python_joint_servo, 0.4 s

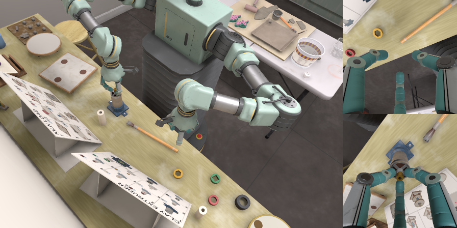R joints 111 21 -110 114 -101 85 -133, 418 -55 148, 0 0 -100, 96 27 0, 19, tips 0 -18 147, 16 9 147, -15 9 146. L joints 109 62 -98 122 -115 114 -63, 400 300 194, 0 0 -100, 8 -100 0, 52, tips 0 34 147, 29 -17 147, -30 -17 147. Torso joints 367. Base. Camera 807 523 989, -46 -32 -83, -68 73 10
right.servo_j([1.939, 0.366, -1.919, 1.991, -1.762, 1.480, -2.320])
right.gripper.move(0.019)
right.move_thumb(0.000, -0.018, 0.147)
right.move_index(0.016, 0.009, 0.147)
right.move_middle(-0.015, 0.009, 0.146)
left.servo_j([1.901, 1.075, -1.705, 2.124, -2.009, 1.981, -1.097])
left.gripper.move(0.052)
left.move_thumb(0.000, 0.034, 0.147)
left.move_index(0.029, -0.017, 0.147)
left.move_middle(-0.030, -0.017, 0.147)
torso.move(0.367)
base.move(0.000, 0.000, 0.000)

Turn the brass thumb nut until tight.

right.servo_j([1.958, 0.358, -1.945, 1.990, -1.739, 1.451, -2.816])
right.gripper.move(0.000)
right.move_thumb(0.000, -0.011, 0.147)
right.move_index(0.009, 0.005, 0.147)
right.move_middle(-0.010, 0.006, 0.146)
left.move_thumb(0.000, 0.033, 0.147)
left.move_index(0.030, -0.017, 0.147)
